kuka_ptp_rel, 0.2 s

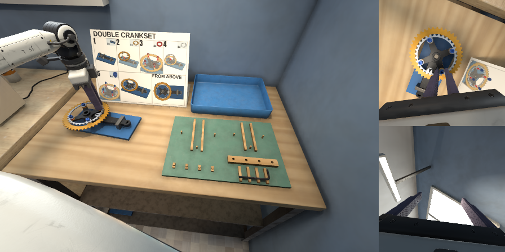R joints 167 -6 147 8 88 57 -124, 385 -15 1883, 63 71 32, 44 2 -90, 128. L joints 83 71 -85 70 -92 88 131, 467 559 931, 0 1 -100, 73 68 0, 20. Torso joints 391. Base. Head 22 48. Camera 143 30 1359, 62 26 -74, 38 -92 0

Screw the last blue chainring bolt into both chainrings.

L: PTP_REL {A1 -0.42, A2 -0.12, A3 0.49, A4 -0.10, A5 -0.20, A6 0.20, A7 20.57}
